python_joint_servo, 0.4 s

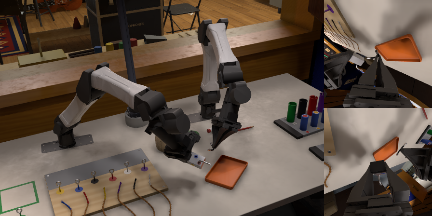R joints 34 44 55 56 60 9, 432 58 105, 3 62 -78, -54 67 51, 35. L joints 8 -1 120 29 66 6, 389 181 87, 43 -47 -77, 24 88 -40, 4. Camera 1394 -295 856, -84 24 -49, 30 95 -4
right.servo_j([0.589, 0.762, 0.953, 0.980, 1.046, 0.149])
right.gripper.move(0.035)
left.servo_j([0.134, -0.023, 2.100, 0.500, 1.147, 0.112])
left.gripper.move(0.004)

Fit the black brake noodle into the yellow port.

right.servo_j([0.577, 0.787, 0.889, 0.955, 1.069, 0.635])
right.gripper.move(0.030)
left.servo_j([0.181, -0.112, 2.250, 0.273, 1.201, 0.650])
left.gripper.move(0.000)
